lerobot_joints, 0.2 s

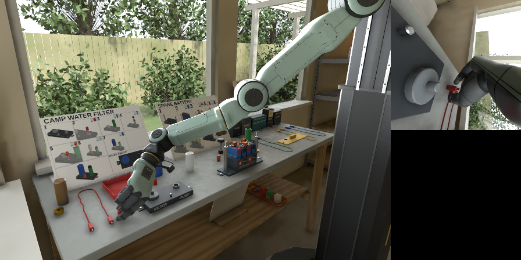R joints 22 41 29 62 -56 -152, 796 -122 29, 70 -8 -71, 12 99 0, 17, tips 19 31 149, 20 82 150, 8 52 90, -13 48 79. Torso joints 690. Base. Camera 813 566 481, -35 -89 -28, -93 36 -1
{"j1.pos": 22.2, "j2.pos": 40.6, "j3.pos": 28.6, "j4.pos": 61.7, "j5.pos": -56.0, "j6.pos": -152.4, "grip.pos": 15, "thumb_x.pos": 19.2, "thumb_y.pos": 30.9, "thumb_z.pos": 149.1, "index_x.pos": 20.2, "index_y.pos": 81.6, "index_z.pos": 150.4, "middle_x.pos": 8.1, "middle_y.pos": 52.1, "middle_z.pos": 89.9, "ring_x.pos": -13.4, "ring_y.pos": 48.5, "ring_z.pos": 79.2, "t1.pos": 690.4, "forward.pos": 0.0, "left.pos": 0.0, "turn_left.pos": 0.0}

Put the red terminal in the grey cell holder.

{"j1.pos": 22.2, "j2.pos": 40.6, "j3.pos": 28.6, "j4.pos": 61.6, "j5.pos": -56.0, "j6.pos": -152.3, "grip.pos": 8, "thumb_x.pos": 19.2, "thumb_y.pos": 36.9, "thumb_z.pos": 149.1, "index_x.pos": 20.2, "index_y.pos": 76.6, "index_z.pos": 150.4, "middle_x.pos": 8.1, "middle_y.pos": 52.0, "middle_z.pos": 89.7, "ring_x.pos": -13.4, "ring_y.pos": 48.0, "ring_z.pos": 79.6, "t1.pos": 690.4, "forward.pos": 0.0, "left.pos": 0.0, "turn_left.pos": 0.0}
